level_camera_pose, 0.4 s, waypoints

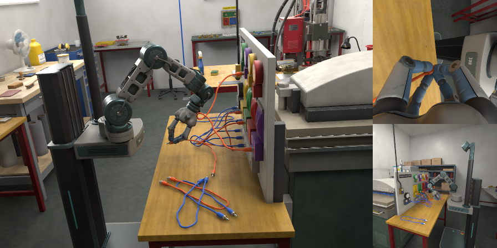R -108 624 1443, -59 79 -14, -54 -27 80, 6, tips 0 -19 154, 10 0 156, 0 6 156, -19 0 154. Base. Camera 1522, -3 36 93, 100 7 0
R473656611441579486446473580006t500500500i500500500m500500500r500500500 B500500500

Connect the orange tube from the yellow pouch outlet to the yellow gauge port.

R463647614455589494477494597000t500525484i457500460m500460460r539500469
